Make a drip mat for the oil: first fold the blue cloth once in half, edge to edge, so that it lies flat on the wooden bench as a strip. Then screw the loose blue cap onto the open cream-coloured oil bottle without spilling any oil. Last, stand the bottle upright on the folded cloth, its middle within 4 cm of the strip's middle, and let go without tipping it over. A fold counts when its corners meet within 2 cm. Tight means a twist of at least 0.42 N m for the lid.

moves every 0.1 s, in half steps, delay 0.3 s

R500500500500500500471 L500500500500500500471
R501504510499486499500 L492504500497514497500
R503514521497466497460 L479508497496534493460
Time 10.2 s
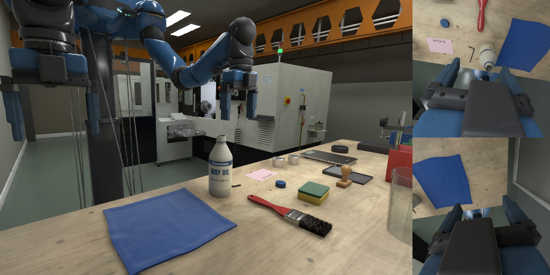C512 R438518335500600500422500438094e390484395 L522516402500600500421500438094e475483461

R504522531496454496460 L465512497494546490460
R503526540495452494460 L456510496492552488460
R501530547495446497470 L449502497492556485460
R503532551495440497500 L446488497490562482500
R502534554496436498500 L442486495490566480500
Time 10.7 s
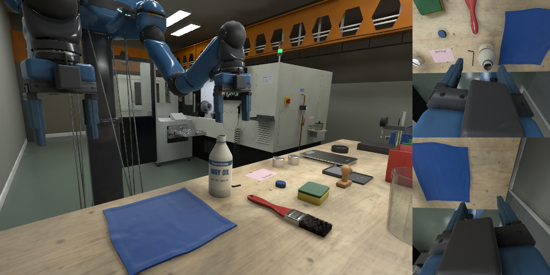C512 R439523341504600498444500417056e388491400 L516519401506600494406504466066e469491464

R501534555496436498500 L439494498494566481500
R501534558496436498500 L435508502501568483500
R499534559494436500500 L432526504505568485500
R497534559496438501500 L431550510513564491500
R495532558499444501500 L435574517523558499500
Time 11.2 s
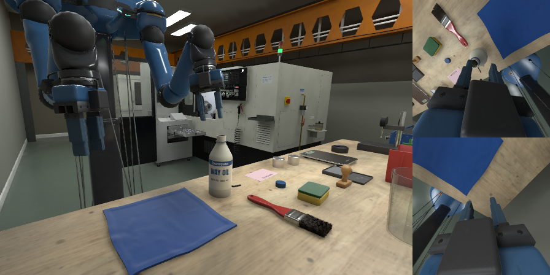C512 R439532356508600496502496400040e383503412 L499518400516597481406521527040e457503471

R496528552499448501500 L444588521528554502500
R496524544499450501500 L452592521530552503500
R497516530500464500500 L468570518522538504500
R498506513500484500500 L488530508
R500502503 L499504501501502501500
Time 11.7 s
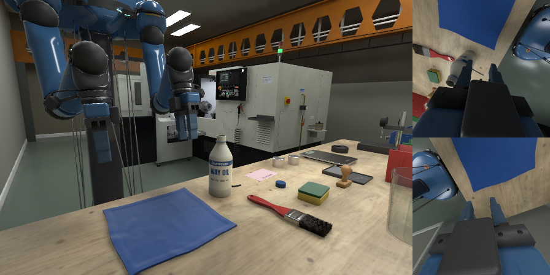C512 R438541371509600497553493416040e378510423 L483538405510599494437511577040e447509476

hold
hold
hold
hold
R500508500e500510500 L500508500e500510500
R500524500e500524500 L500524500e500524500
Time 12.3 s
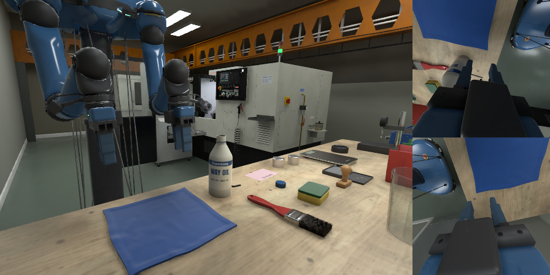C512 R438542373509600498559493420040e377511424 L481542406508600497442507581040e447509477

R500538500e499538501 L499538501e500536500
R500548500e497542503 L500548500e499542501
R500550500e497544503 L500550500e499542501
R500542500e499542501 L500542500e500540500
R500540500e500540500 L500540500e500540500
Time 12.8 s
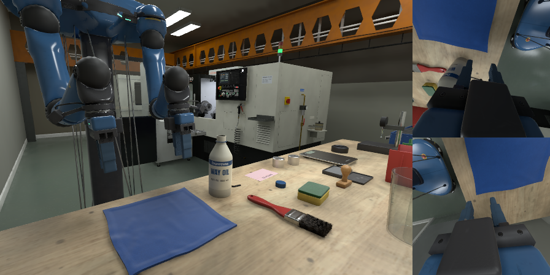C512 R438550373509600498559493420040e377518424 L481550406508600497442507581040e447517477

R500538500e500540500 L500538500e499540499
R499536501e500540500 L499536501e499540499
R500536500e500540500 L500536500e499540499
R500538500e500540500 L500538500e500540497
R500532500e501540499 L500532500e500538497
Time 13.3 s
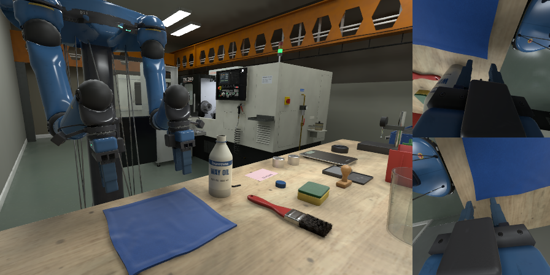C512 R438561373509600498559493420040e377530424 L481562406508600497442507581040e447528477

R500518500e501528499 L500518500e502528496
R500504500
hold
hold
hold
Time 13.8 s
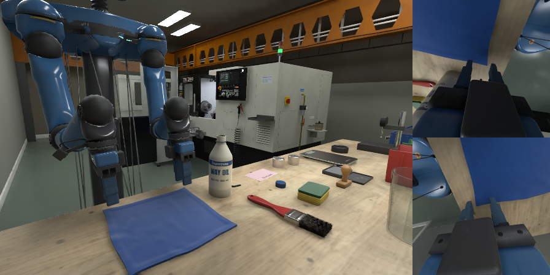C512 R438568373509600498559493420040e377538424 L481568405508600497442507581040e447536477

hold
R500512500 L500510500
R500522500 L499522499
R500530500 L499530499
R500532500 L500532500
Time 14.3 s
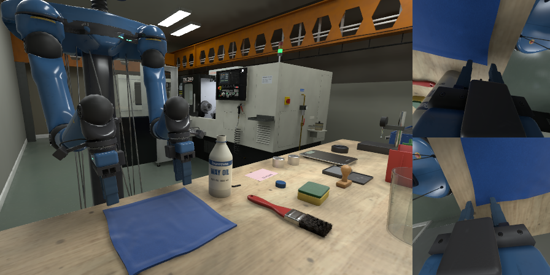C512 R438569373509600498559493419040e377538424 L481569406508600497442507581040e447536477

R500528500 L500528500
R501520499499500499489 L500520500500500500489
R502510496 L502510496
R505510493500500500478 L505510493501500499490
R508510488 L508510488
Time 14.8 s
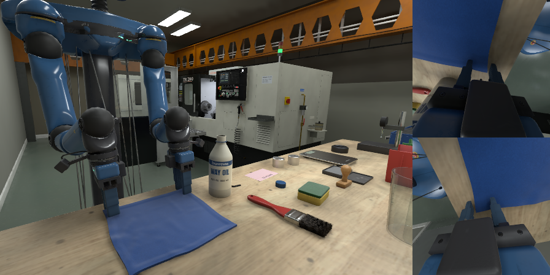C512 R438576373509600498559493420040e376538425 L481576405508600497442507581040e446537478

R512510484500500500468 L511510485501500501490
R512510484 L512510484500500500490
R508510491 L509510486500500500490
R503510495
L506510495499498499490
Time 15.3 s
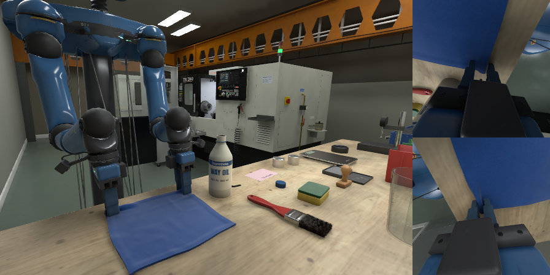C512 R440576370509600497559492420009e377537423 L482576404508600498442506581031e447535476

L501510499501500499490
L501510499503500500491
L501510501501500501495
L501510501501500501495
L500510500503500500495
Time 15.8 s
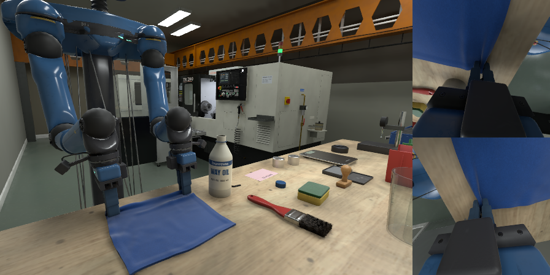C512 R440576370509600497559492420009e377537423 L483576402509600497442507581010e448535475

hold
hold
hold
hold
hold
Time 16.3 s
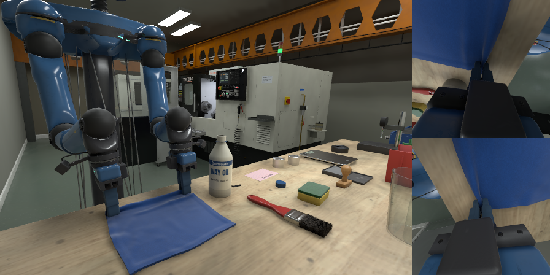C512 R440576370509600497559492420009e377537423 L483576402509600497442508581007e448535475

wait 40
R508482491501500499500 L506482495500502500500
R512452481500500497500 L512452487497504497500
R517432474499500496500 L518432476496506496500
R520430474498500494500 L520430474496506496500
R525438467 L525440467495506494500
R529452461497500497500 L531454459495504494490
R535464452498498494500 L537464451493504495500
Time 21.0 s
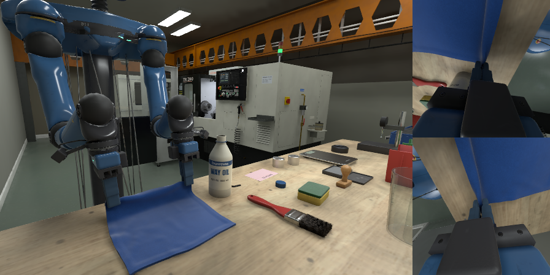C512 R444563365513599496559490420009e382533418 L487563398512599494445511583006e450531471

R539474447498498494500 L541474447493506495500
R539486447496500496500 L540486449496506496500
R536498450497500497500 L537498451496506496500
R534512451499500496500 L534512454493506495500
R534524454498500494500 L532526455493504495500
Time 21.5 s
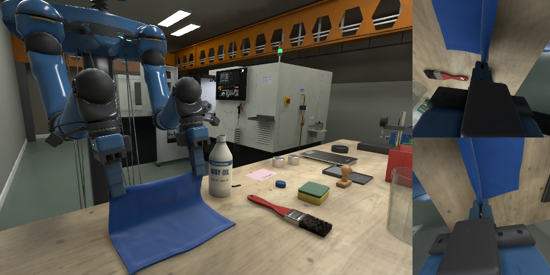C512 R454554352516598494559486420009e390522408 L497554384515598489450517585004e456521460

R529534461496500496500 L531534459493504495500
R525538465496500496500 L526538466493504495500
R519542473 L520542474
R512542481 L515544481
R509540486 L509540486
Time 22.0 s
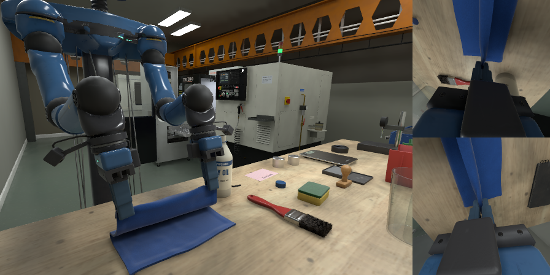C512 R462561340520598493559482421009e395512401 L505561373518597484454523586004e460512454

R508534491 L506534492
R504518496 L503520497
R500504500
R499500501
hold
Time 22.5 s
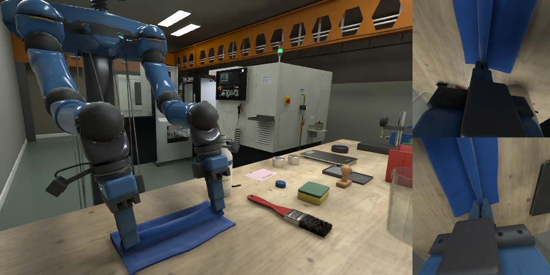C512 R465571336520598493558482421009e398507398 L508571369519597483455524586004e462507451

R500500500500500500513 L500500500501500499518
hold
hold
hold
R499498501
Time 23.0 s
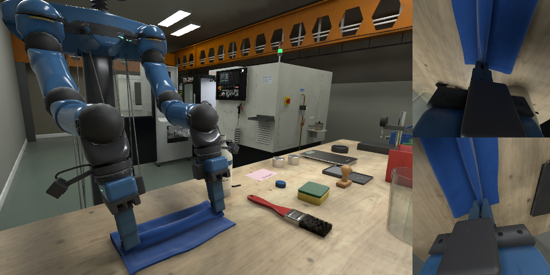C512 R465571336521598492558482421009e398507398 L508571369519597483455524586004e462506451

hold
R500498500500500500509 L500498500500500500509
R503496495 L503496495
R508492491500500500509 L508492491499500501509
R511486488 L511486488
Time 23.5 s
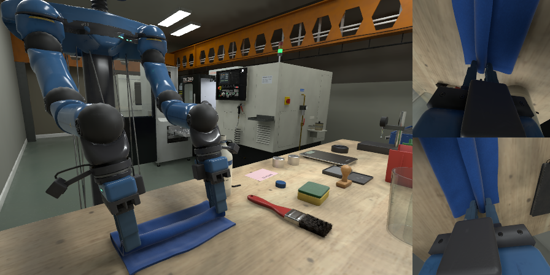C512 R465571336520598492558482421031e398507398 L508571369519597484455524586031e462506451

R511480488 L508480488
R505474493 L503474492
R500468500 L500468497
R499460501 L499460501
R501458501499502499525 L501458504500496500509
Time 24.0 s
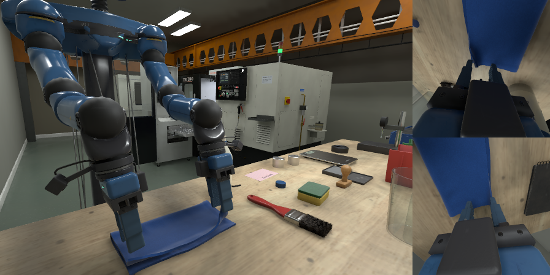C512 R467566333520598492558482421040e400501395 L510567366519597483454524586040e464500448

R512460508494512487500 L518462511494476502500
R525462516487522474540 L537464518488452508518
R537460529484526466540 L559464530487440509500
R544456541482528465540 L577460544485436510509
R546450555490530461500 L582458556485430510500
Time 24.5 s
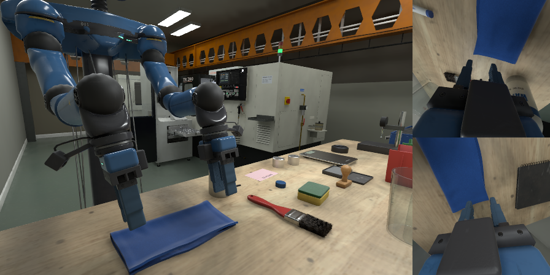C512 R470556335529594485549472417054e397510400 L514556368519596482438526574051e466502450

R543442566497530457500 L581458561485422513500
R536436580501530456500 L580456563488418516500
R531434593504528453500 L580454566488416516500
R531432604510524454500 L578452570489414518500
R529430614515518454500 L574454574493414519500
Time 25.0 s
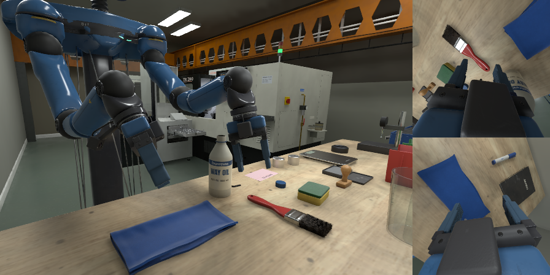C512 R481541351554577466510454412094e391527416 L536545383520597483403522512060e477501456

R527432618520514456500 L566456575496416520500
R524436620522512456500 L558460574498418518500
R521438623524508460500 L550458574502424517500
R517440624525502465500 L542458575505430517500
R515446613525500467500 L533464567506434519500
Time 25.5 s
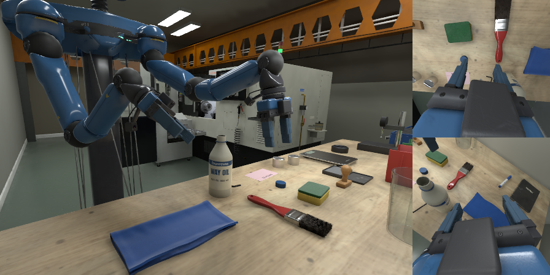C512 R488522382576554464477472407094e385536432 L556533403514599491423505436060e491491462

R513456596524500470500 L524472557506438519500
R506474558517498480500 L512482535505458512500
R502490520 L503492513
hold
hold
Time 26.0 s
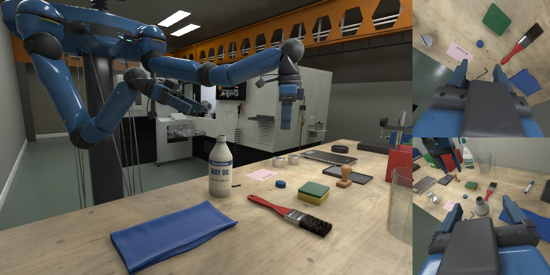C512 R492509409588538473471499404094e382540442 L564524420500600500471500404060e500477467

hold
L499500501500500500500
R500498503
R500498503
hold
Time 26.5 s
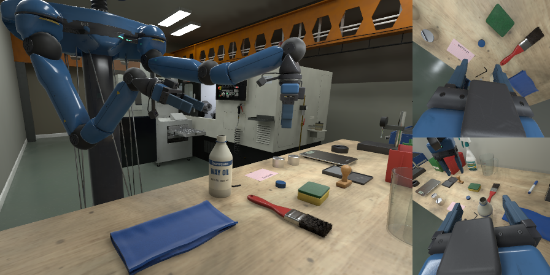C512 R492509409589537473472500404094e382540442 L564524420500600500471500404060e500477467

R500500500
hold
hold
R499502501 L500500500
R499508501e499510501 L500508500e500504500
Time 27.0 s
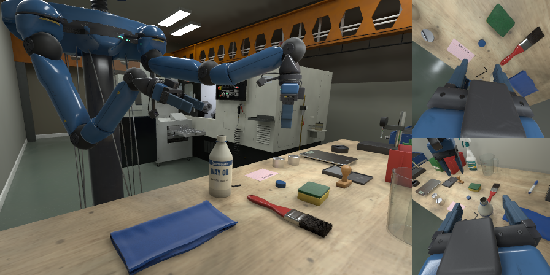C512 R492509409589537473472500404094e382540442 L564524420500600500471500404060e500477467

R499520501e500522500 L500520500e500518500
R500532500e501534499 L500532500e500532500
R501542499e500540500 L500540500e500540500
R500550500e494544502 L500550500e500544500
R500548500e494544502 L500548500e500544500
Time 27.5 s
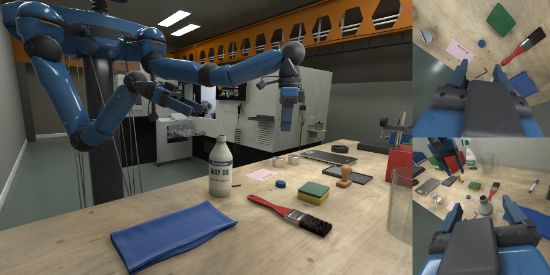C512 R492514409589537473472500404094e382544442 L564528420500600500471500404060e500481467

R500540500e500542500 L499542501e500542500
R499536501e500540500 L500538500e500540500
R499538501e500540500 L500538500e500538500
R500540500e500540500 L500540500e500540500
R500538500e501540499 L500538500e500540500
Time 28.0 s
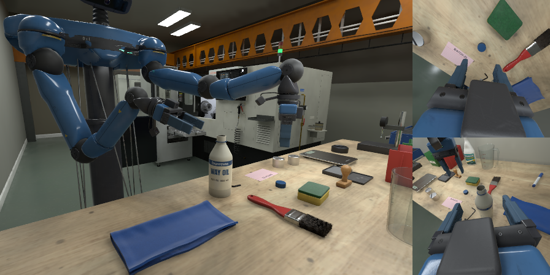C512 R492527409589537473472500404094e381556442 L564541420500600500471500404060e500493467

R500540500e500542500 L499540501e500540500
R500538500e500540500 L499536501e500540500
R499536501e500538500 L500536500e500538500
R499538501e500538500 L500538500e500538500
R500538500e500540500 L500538500e500538500
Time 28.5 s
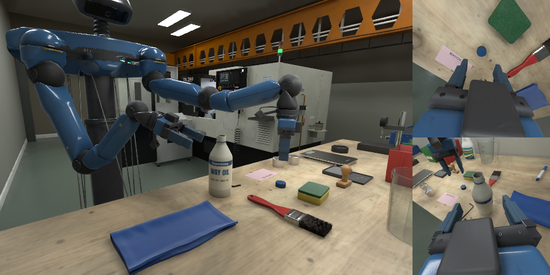C512 R492538409589537473472500404094e381567442 L564553420500600500471500404060e500504467

R500538500e500540500 L500540500e500540500
R500538500e500540500 L500538500e500540500
R500536500e503540500 L499534501e500538500
R500526500e509536498 L499526501e501534499
R499512501e506522498 L500514500e501522499
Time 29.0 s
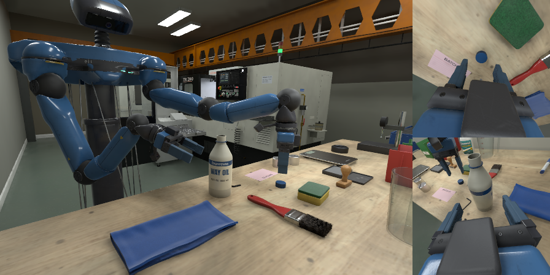C512 R492549409589537473472500404094e381578442 L564564420500600500471500404060e500515467

R499504501
hold
hold
hold
hold
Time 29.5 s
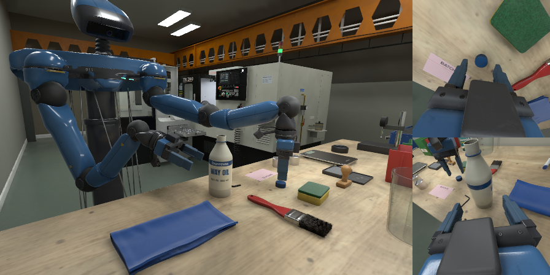C512 R492552409589537473472500404094e382583442 L564567420500600500471500404060e500520467

R519504494 L500510500
R538508488 L497520500
R553510482 L499528501
R562512480 L500532500
R566512478501500499500 L500530500
R565512480 L499524499
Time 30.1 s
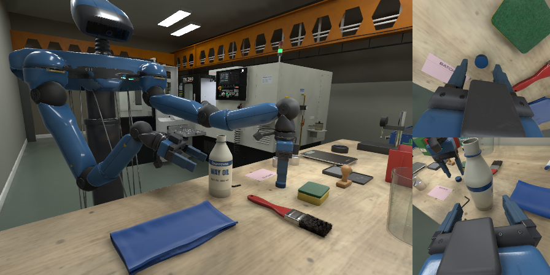C512 R498554407589537474472500404094e386581440 L564570420500600500471500404060e500522467

R555510483
R542508487 L500502500
R523504493
hold
hold
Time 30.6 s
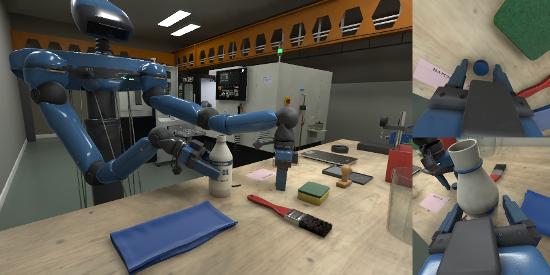C512 R515557402589538474472500404094e396574437 L564576419500600500471500404060e500523467

R499498499500502500460 L499498501500500500460
R500500500500502500460 L499500501500500500460
R501500501500500500460 L500500500500500500460
R499500501500500500460 L500498500500500500460
R497498500500500500460 L500498500500500500460
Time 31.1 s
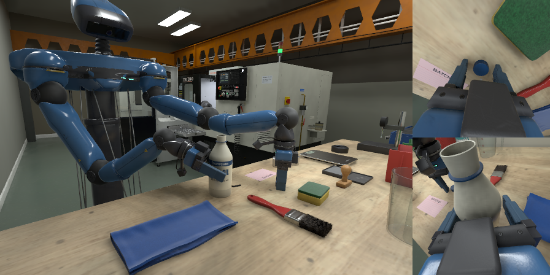C512 R516558401589537473471500404093e397573437 L564576420500600500471500404060e500523467

R499498499500500500490 L497500500500500500490
R500498500500500500490 L499500499500500500490
R500498500500500500490 L500500500500500500490
hold
hold
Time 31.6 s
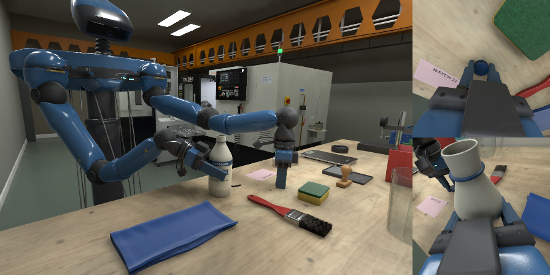C512 R517558401589537473471500404074e397574437 L564576420500600500471500404033e500523467

hold
hold
hold
hold
hold
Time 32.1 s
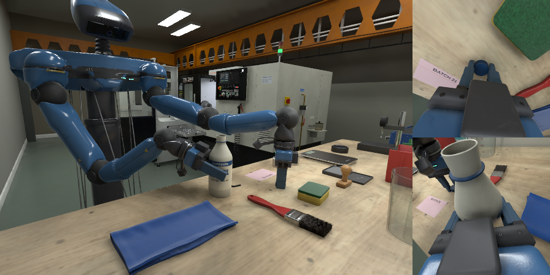C512 R517558401589537473471500404074e397573437 L564576419500600500471500404033e500523467

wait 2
R500494500 L499496501
R500486500e501488499 L499488501e500490500
R499474501e500476500 L500476500e500474500
R496462501e500466500 L500464500e500462500
R496452501e501460499 L499454501e500460500
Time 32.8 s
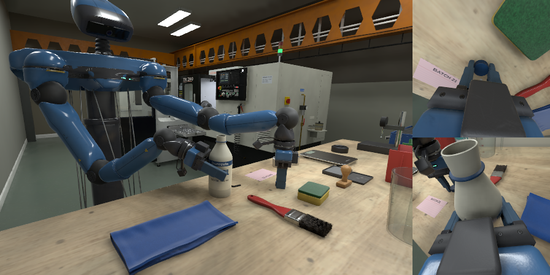C512 R517557401589538473471500404074e397573437 L564576420500600500471500404033e500522467

R499444501e506456498 L499446501e500458500
R500450500e504458499 L499452501e500460500
R500458500e500460500 L499458501e500462500
R499460501e500460500 L497460500e500460500
R499458501e500460500 L497458500e500458500
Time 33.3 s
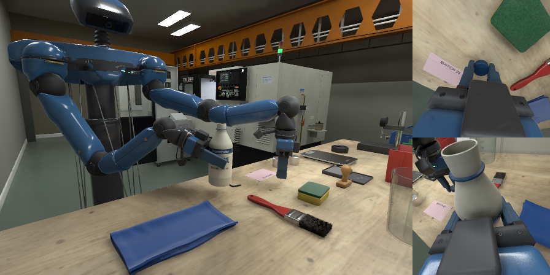C512 R517545401589537473471500404074e398562437 L564564420500600500471500404033e500511467

R499460501e500460500 L499462501e500460500
R499460501e500460500 L499460501e500460500
R499458501e500460500 L499460501e500460500
R499458501e500460500 L500458500e500458500
R499456501e500460500 L500458500e500460500
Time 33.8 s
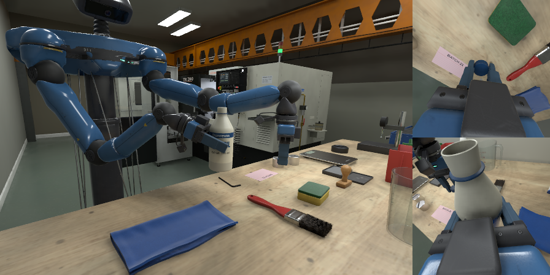C512 R517535401589538473471500404074e398550437 L564553420500600500471500404033e500500467

R497458500e500460500 L499458501e500462500
R497456500e500458500 L499458501e500460500
R499456501e500458500 L499458501e500458500
R499456501e500458500 L499458501e500458500
R499464501e497460500 L499466501e500460500
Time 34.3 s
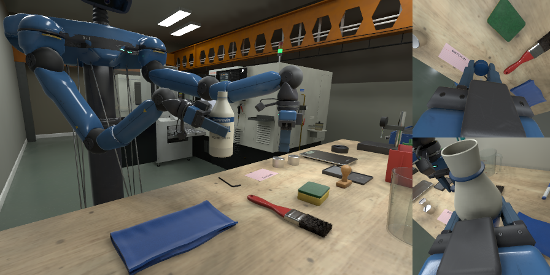C512 R517523401589538473471500404074e398539437 L564542420500600500471500404033e500489467

R499476501e496468501 L500476500e500468500
R499488501
hold
hold
R500496500
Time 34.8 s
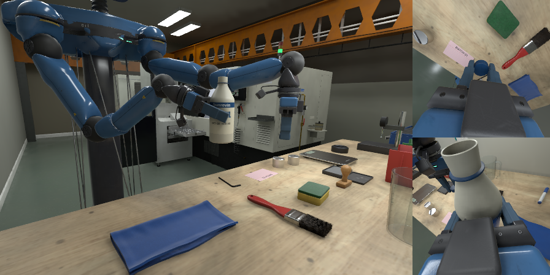C512 R516515401589537473471500404074e397530437 L564533420500600500471500404033e500480467

L499496501
L497496500500498500500
R503510492 L492492491499478499500
R514530480500502500500 L487486479497454497500
R520548469500504500500 L481482469496442498500
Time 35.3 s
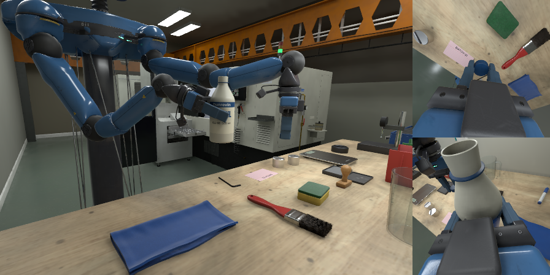C512 R517515401589538473471500404074e397531437 L564533419500600500472500404033e500480467

R523558463 L475476463496438498500
R525566459500504500500 L471474461496432498500
R527568455500506500500 L468474461496426498500
R527568458 L465472464496420501500
R525564462500504500500 L462472464496418501500
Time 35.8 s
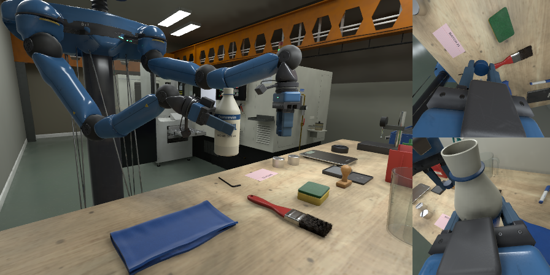C512 R522527394588537471469500405074e398529435 L559529412502600498519498402033e496482463

R520556466 L460472464497418503500
R517544471499504501500 L457472463498418504500
R511526482 L457472466498420504500
R503506495500502500500 L458474471498422504500
L462474475501426504500
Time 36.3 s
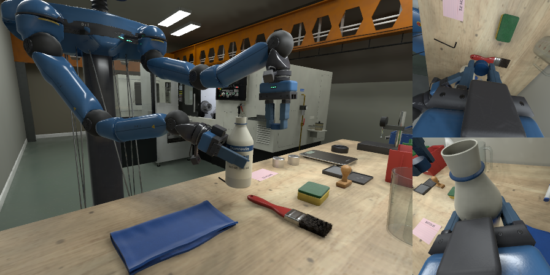C512 R529545383587537468465500406074e404523430 L549522401503600497582496443033e491480457

R497496503 L464474481501432504500
L466478480500438503500
L464484478503440503500
L455486470503464503500
R499498501 L446490463501494501500
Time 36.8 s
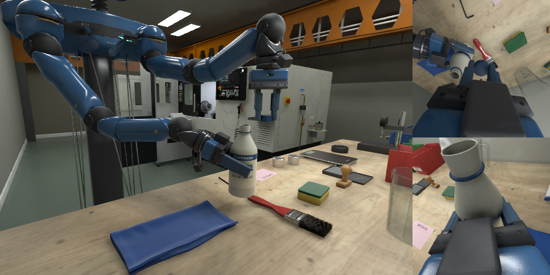C512 R530547381586538466464500407074e405522430 L539515394501600499599499510033e487477452

L451494466500508500500
L465498475500508500500
L478504485499506501500
L488508492
hold
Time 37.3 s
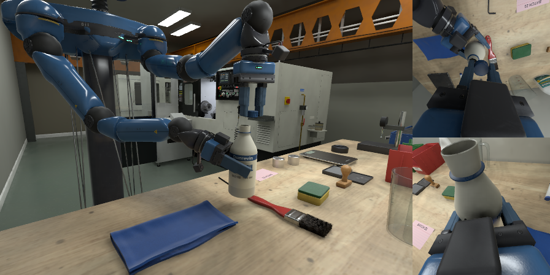C512 R530547381586538466464500407074e405522430 L527513385500600500596500528033e481475447

L499502501
hold
hold
hold
hold
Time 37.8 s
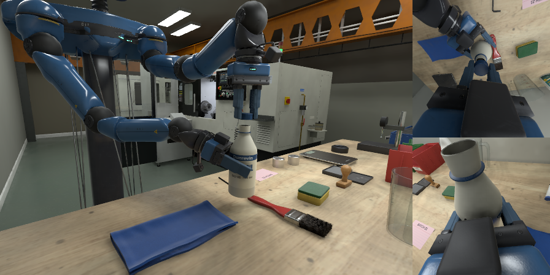C512 R530547381586538467464500407074e405522430 L525514383499600500597501526033e480476447

hold
L497496500
hold
hold
hold
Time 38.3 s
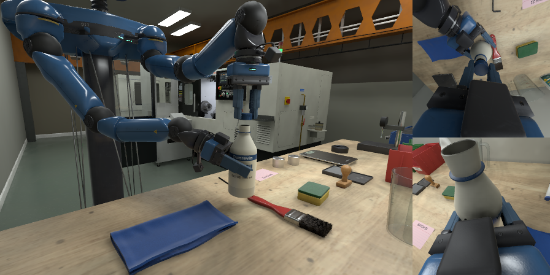C512 R530547381586538466464500407074e405522430 L524514383499600500597501526033e480476447

L499504501
L499512501
L499514501
L499512501
L499512501
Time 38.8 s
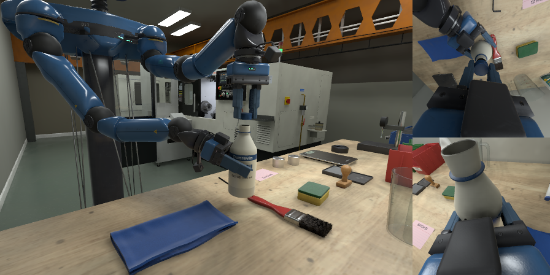C512 R530547381586538466464500407074e405522430 L524515383499600500597501526033e480477447

L499512501
L499512501
L499514501
L499514501
L499510501
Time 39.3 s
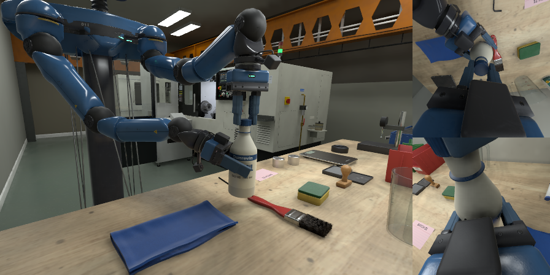C512 R530547381586538466464500407074e405522430 L524519383499600500597501526033e480479447

L499506501
hold
hold
L500504503500544497500
L500504503500588497500
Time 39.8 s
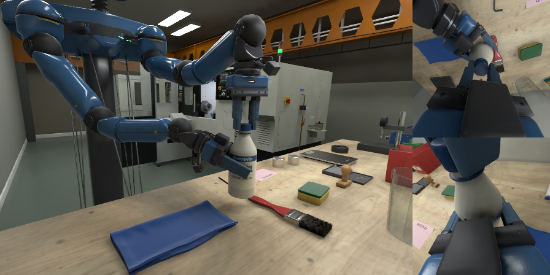C512 R530548381586538467464500407074e405522430 L524521383499600500597501526033e480480447

L499504501500602500500
L499504501500602500500
L500504503500604500500
L500504503500606500500
L499504501499604499500
